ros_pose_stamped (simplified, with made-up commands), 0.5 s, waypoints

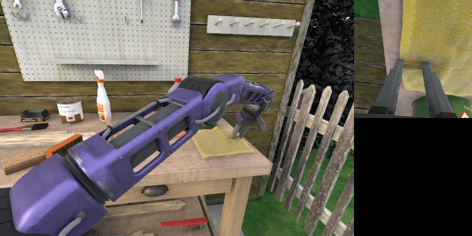R 420 -643 17, 43 -7 -90, 14 99 -1, 30. Camera -159 -137 379, 87 -32 -36, -34 -94 2
pose: {position: {x: 0.4204, y: -0.6427, z: 0.0170}, orientation: {x: 0.068, y: 0.973, z: -0.019, w: 0.220}}
gripper: {position: 0.0300}

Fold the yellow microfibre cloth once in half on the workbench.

pose: {position: {x: 0.4214, y: -0.6422, z: 0.0120}, orientation: {x: 0.068, y: 0.973, z: -0.017, w: 0.219}}
gripper: {position: 0.0065}
